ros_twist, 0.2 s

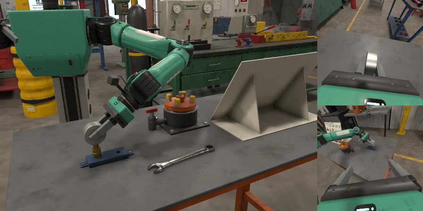R 445 -82 336, 47 71 -53, 82 -58 -4, 110. L 700 243 94, 29 -77 -57, -94 -35 0, 26. Base. Camera 1394 374 426, -94 8 -35, 9 100 -2

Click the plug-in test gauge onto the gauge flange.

right_twist: {linear: {x: 0.002, y: 0.000, z: -0.001}, angular: {x: 0.00, y: 0.00, z: 0.00}}
right_gripper: {position: 0.110}
left_twist: {linear: {x: -0.002, y: 0.005, z: 0.112}, angular: {x: 0.00, y: 0.00, z: 0.00}}
left_gripper: {position: 0.000}
cmd_vel: {linear: {x: 0.000, y: 0.000}, angular: {z: 0.00}}
